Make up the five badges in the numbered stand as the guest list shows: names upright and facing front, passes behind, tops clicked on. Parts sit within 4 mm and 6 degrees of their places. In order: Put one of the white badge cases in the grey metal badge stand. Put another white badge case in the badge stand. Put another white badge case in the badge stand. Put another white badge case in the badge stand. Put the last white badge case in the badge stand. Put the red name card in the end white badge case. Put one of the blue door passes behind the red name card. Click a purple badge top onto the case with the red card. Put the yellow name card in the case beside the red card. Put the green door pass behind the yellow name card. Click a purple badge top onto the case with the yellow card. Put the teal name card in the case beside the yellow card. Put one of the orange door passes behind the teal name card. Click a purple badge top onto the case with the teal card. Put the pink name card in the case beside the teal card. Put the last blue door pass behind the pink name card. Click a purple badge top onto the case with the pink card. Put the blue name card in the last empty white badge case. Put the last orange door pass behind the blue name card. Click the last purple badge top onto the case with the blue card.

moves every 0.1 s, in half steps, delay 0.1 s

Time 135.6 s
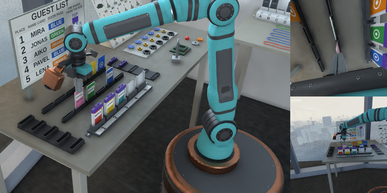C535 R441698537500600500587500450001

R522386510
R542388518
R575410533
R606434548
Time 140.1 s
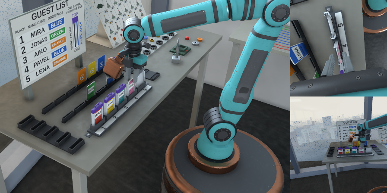C535 R494702563500600500587500450024

R499470502
R489458515
R477458534
R454470565
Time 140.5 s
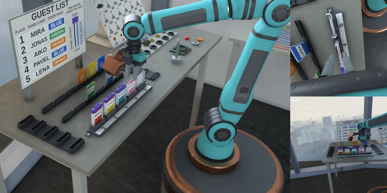C535 R492697564500600500587500450024

R436484592
R421494612
R415500620
R414504624
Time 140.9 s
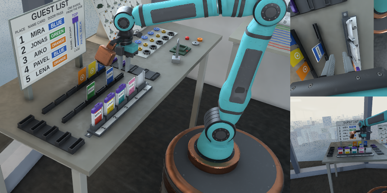C535 R481695579500600499587499450024

R413504626
R412504627
R413504626
R418506619
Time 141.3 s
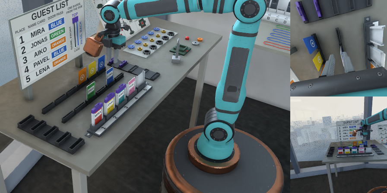C535 R467696598500600499587499450024

R424506609
R442508584
R462510558
R480508531
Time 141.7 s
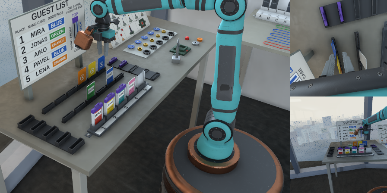C535 R456697613500600499587499450024

hold
hold
hold
hold
R503508499
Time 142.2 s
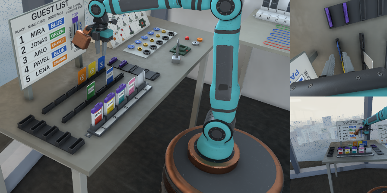C535 R455698614500600500587500450024

R503518499
R503526499
R500526500
R500518500
